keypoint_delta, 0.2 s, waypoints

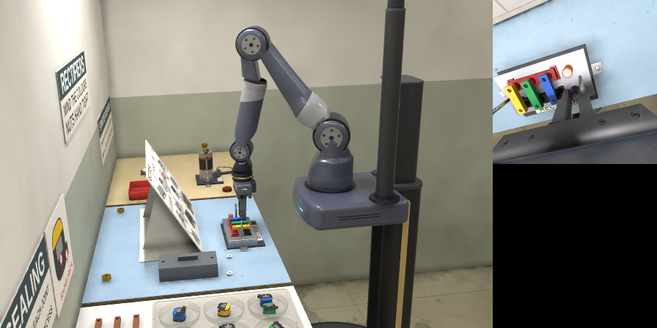R -31 717 1667, -2 100 0, -15 0 99, 14. Base. Camera 771, -1 31 95, 100 2 0

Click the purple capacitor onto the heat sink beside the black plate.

R498511500500499514504499486 B500500500
